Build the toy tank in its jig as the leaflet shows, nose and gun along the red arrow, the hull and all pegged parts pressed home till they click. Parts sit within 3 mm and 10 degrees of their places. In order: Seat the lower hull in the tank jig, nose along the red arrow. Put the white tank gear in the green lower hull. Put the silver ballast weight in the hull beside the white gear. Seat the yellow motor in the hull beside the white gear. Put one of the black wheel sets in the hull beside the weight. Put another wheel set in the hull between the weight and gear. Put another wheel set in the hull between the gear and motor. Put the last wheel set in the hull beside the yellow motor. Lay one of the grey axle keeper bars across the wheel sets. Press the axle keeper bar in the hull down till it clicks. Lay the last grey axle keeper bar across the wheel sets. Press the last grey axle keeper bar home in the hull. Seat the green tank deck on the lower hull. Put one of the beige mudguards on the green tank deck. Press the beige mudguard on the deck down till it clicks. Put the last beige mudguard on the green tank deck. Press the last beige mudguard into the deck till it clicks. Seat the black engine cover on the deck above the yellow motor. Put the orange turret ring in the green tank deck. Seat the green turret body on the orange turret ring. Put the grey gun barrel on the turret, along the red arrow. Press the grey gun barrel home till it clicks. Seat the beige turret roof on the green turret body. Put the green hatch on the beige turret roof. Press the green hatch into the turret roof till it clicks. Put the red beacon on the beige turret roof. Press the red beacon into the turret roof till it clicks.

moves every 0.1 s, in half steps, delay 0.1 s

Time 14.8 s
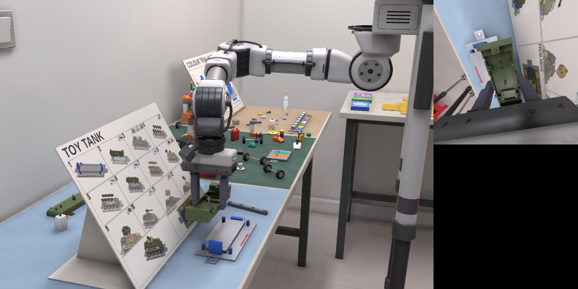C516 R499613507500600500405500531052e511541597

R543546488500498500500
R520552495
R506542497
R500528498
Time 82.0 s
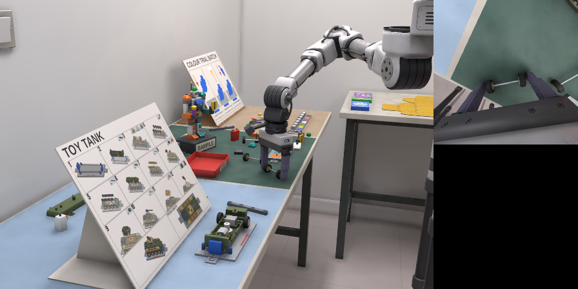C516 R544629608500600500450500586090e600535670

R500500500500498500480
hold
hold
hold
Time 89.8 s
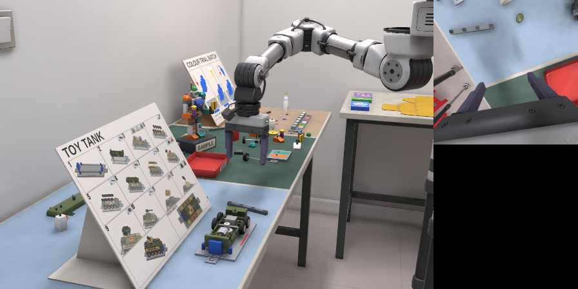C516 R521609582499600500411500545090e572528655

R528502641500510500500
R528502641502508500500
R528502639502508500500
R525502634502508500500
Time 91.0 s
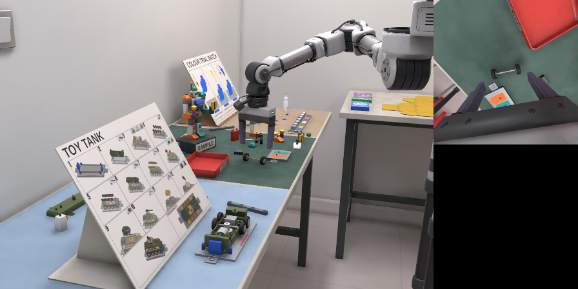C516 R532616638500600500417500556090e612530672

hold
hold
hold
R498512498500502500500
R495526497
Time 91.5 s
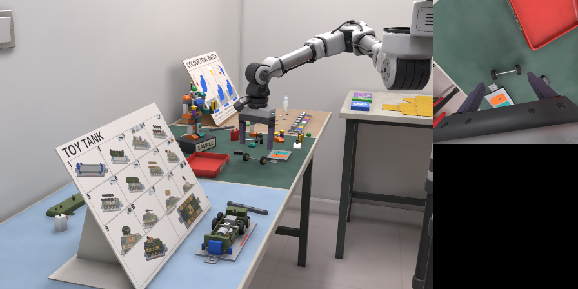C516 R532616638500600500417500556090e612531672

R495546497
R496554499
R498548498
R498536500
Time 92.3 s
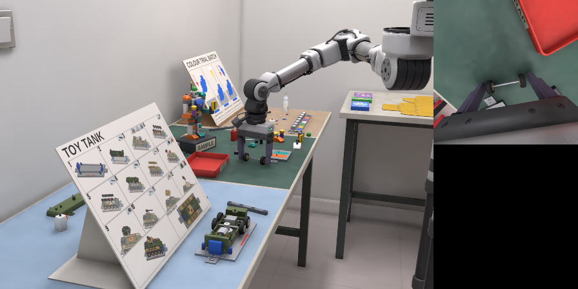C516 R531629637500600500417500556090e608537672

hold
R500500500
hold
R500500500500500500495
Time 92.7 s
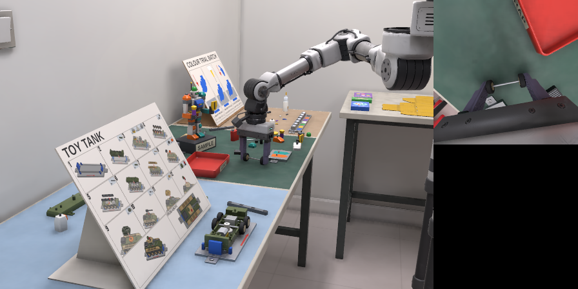C516 R531629637500600500417500556073e608537672

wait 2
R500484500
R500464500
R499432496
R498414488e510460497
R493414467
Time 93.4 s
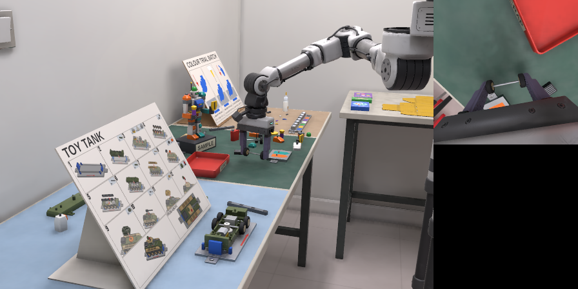C516 R531622637500600500417500556074e609534672

R490434441500496498500
R483462408500494498500
R475482382500492500500
R473496365498492500500
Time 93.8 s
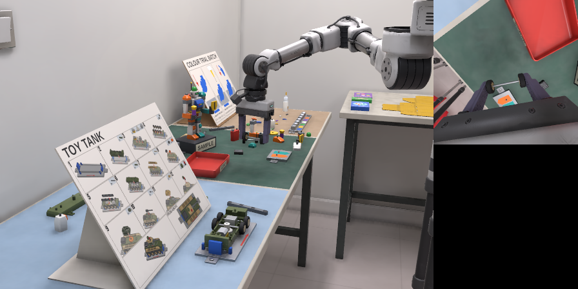C516 R529608627500600500416500555073e605527670

R472500361498492500500
R472502361498492500500
R472500361500492500500
R472500361500490500500
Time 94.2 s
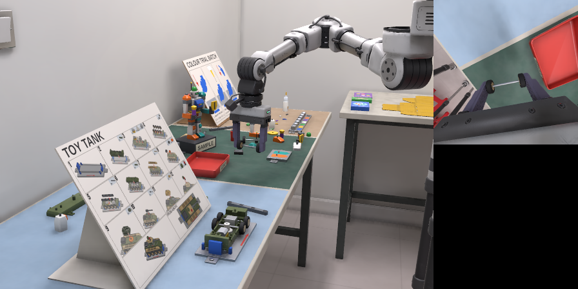C516 R524608603500600500414500551073e585527663

R474500360500490500500
R474500360498492500500
R472500361498492502500
R472500363498492502500
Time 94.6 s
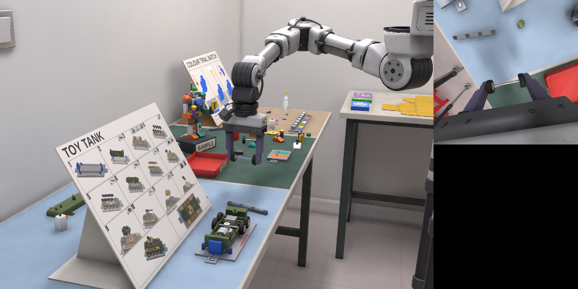C516 R518608572501600500411500545073e563528648

R474500362500492500500
R474498362500492500500
R474498360498490500500
R472498361498490500500
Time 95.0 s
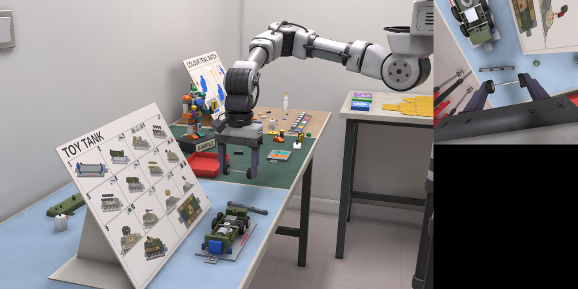C516 R513608544501600501408500540073e546530626

R472500363498492500500
R475502364498492502500
R476506372498492502500
R479522398
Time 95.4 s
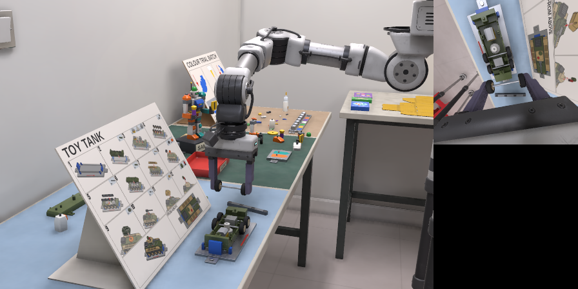C516 R508608517501600500406501534073e536533602

R484540428500496500500
R490548461
R494542483
R497530496
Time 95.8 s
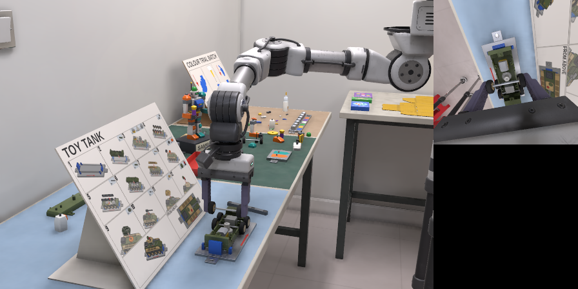C516 R505615501501600501405500531073e534539585

R498518498
R498508500
R500504500
hold
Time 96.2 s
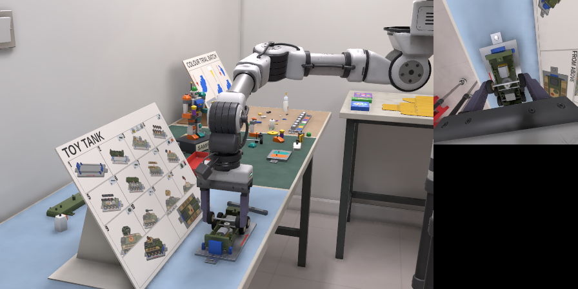C516 R505619500500600500405500531073e534541584

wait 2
R500504500
R500510498
R500520498
R500524498
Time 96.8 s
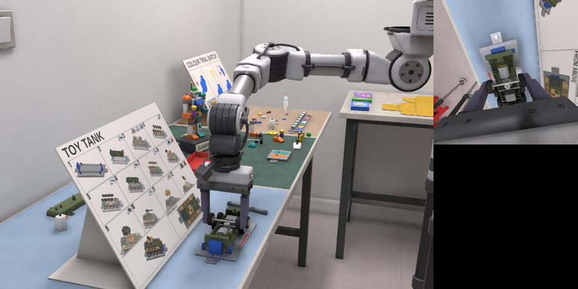C516 R505620500500600500405500531073e534541584

R500524500
R500518500
R500514500
R500512500
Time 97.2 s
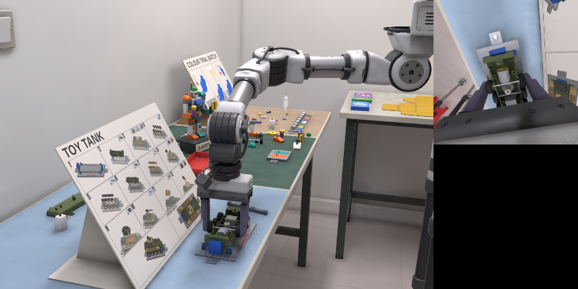C516 R505625500500600500405500531073e534544583

R500510500
R500508500
hold
hold
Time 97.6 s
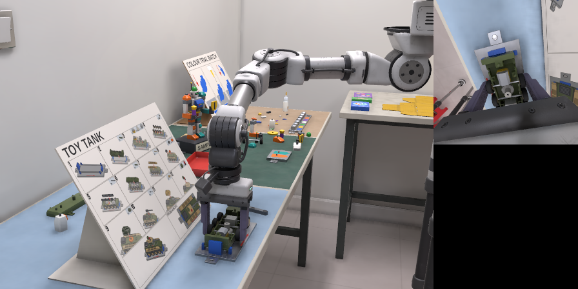C516 R505626500500600500405500531073e534545583

R500502500500500500510
R500502500500500500508
hold
hold
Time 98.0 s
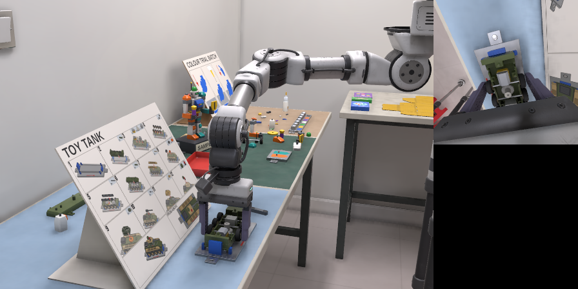C516 R505627500500600500405500531082e534545583

R500490500
R500474502
R501446504
R501422508
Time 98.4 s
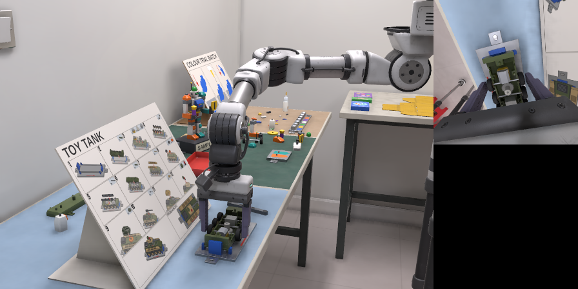C516 R505624500500600500405500531081e534544583

R504416526500498500509
R510434553
R513462589500498500500e511478591
R517484617500496500500
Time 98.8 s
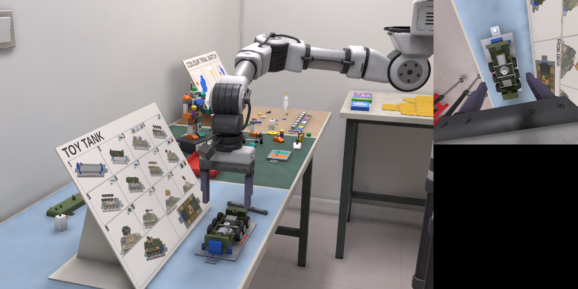C516 R506609507500600500405500530090e534536590

R519498637
R523502644500496500500
R523502646500496500500
R523502648502496500500
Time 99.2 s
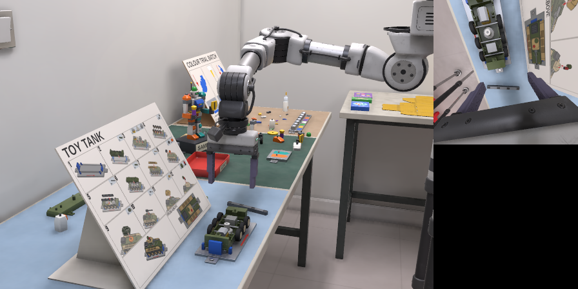C516 R510608534499600499404499527090e540533614

R521502647502496498500
R521502647502496498500
R523502646
R523502648502496500500
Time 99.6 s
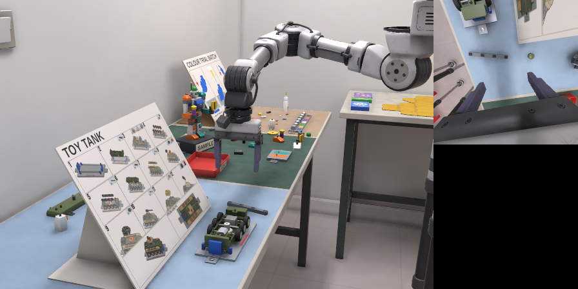C516 R514608563500600500403500525090e554530639

R523502646
R523502646500496500500
R523502646500496500500
R523502646500496500500
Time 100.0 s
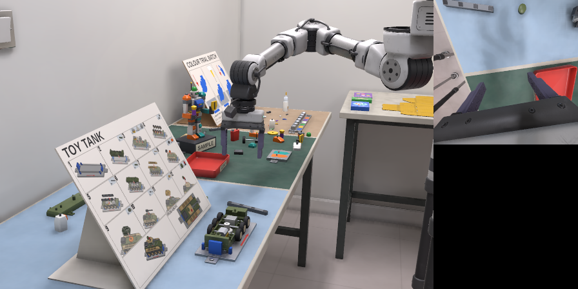C516 R519609592499600499403500522090e574529657

R523502646502496498500
R523500646502496498500
R523500646502496500500
R523500646500496500500
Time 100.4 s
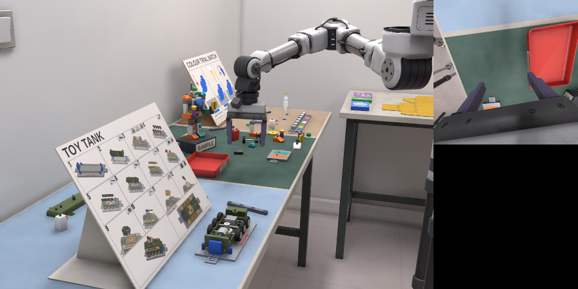C516 R523609621500600500402500519090e595529667

R523502644500496500500
R523500644
R523500644502496500500
R523500646502496500500
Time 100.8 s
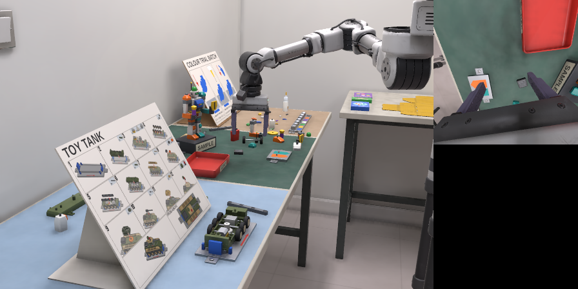C516 R527609650500600499401500517090e612529672

R523502644500496500500
R524502642500496500500
R523504630
R518510611502496502500
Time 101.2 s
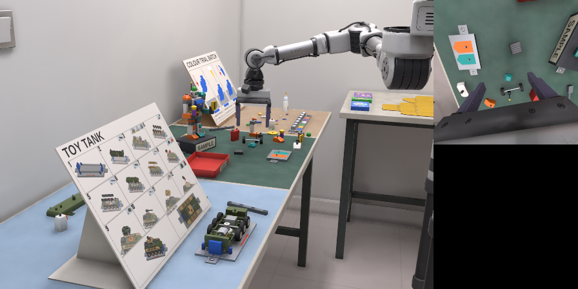C516 R532609678500600499401500514090e620532673

R512520581
R507532550
R501532524
R499526508
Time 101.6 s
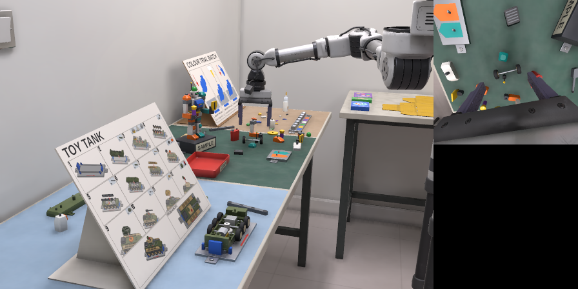C516 R534614693500600500401500513090e621536673

R500514502
hold
hold
hold
hold
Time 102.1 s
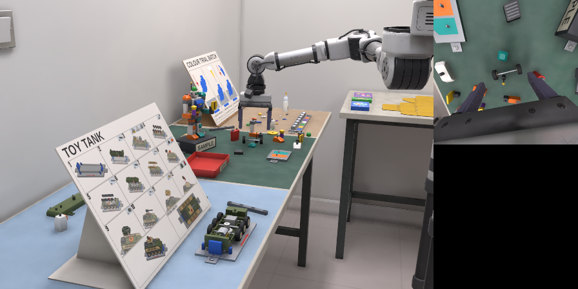C516 R534617693500600500401500513090e621538673

hold
R493500497500498500491
R489500495500494500500
R489500495
R496502499
R500514500
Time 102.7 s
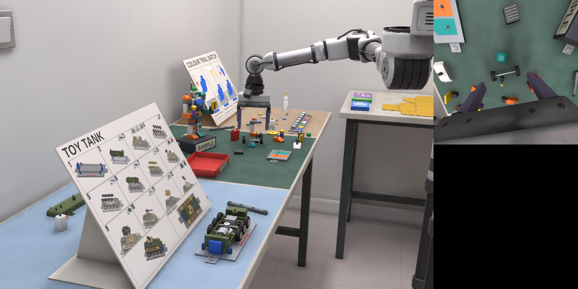C516 R532617693500600500401500510082e619538673

R500528500
R500544500
R498550500
R500546502
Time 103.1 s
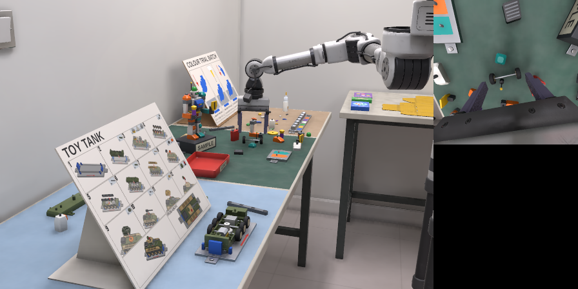C516 R532621693500600500401500510081e619540673

R500536500
R500520502
hold
R500502500
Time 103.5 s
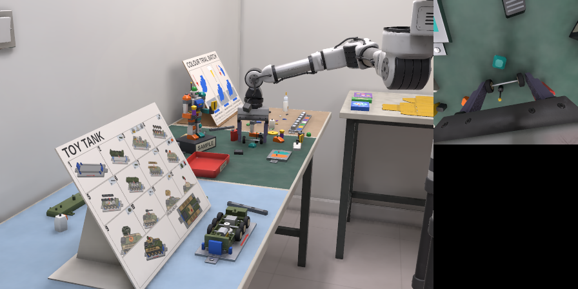C516 R532629693500600500401500510081e618544673

R500500498500500498489
hold
R500500500500500500500
hold
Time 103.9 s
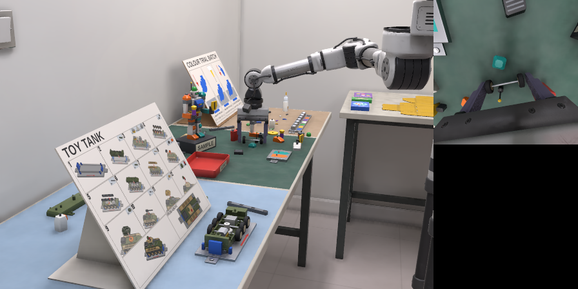C516 R532629693500600500401500510081e617544673

hold
R500500500500500500495
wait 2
R500484500
R500462500
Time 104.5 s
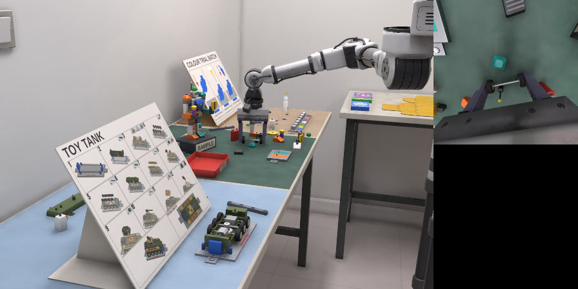C516 R532629693500600500401500510073e617544673

R500426498
R499406492
R496408472
R493430449
